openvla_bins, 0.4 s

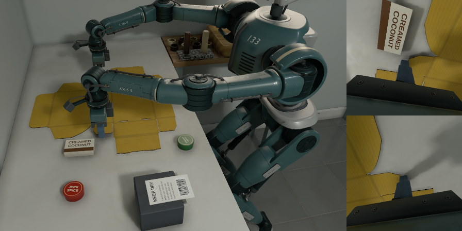R -311 -171 1327, -5 78 63, -19 -63 76, 0. L -237 59 1020, -5 78 62, -19 -62 77, 0. Base. Camera 718, 3 -78 -62

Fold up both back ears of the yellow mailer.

128 128 128 128 128 128 1 128 102 126 128 128 128 1 128 128 128
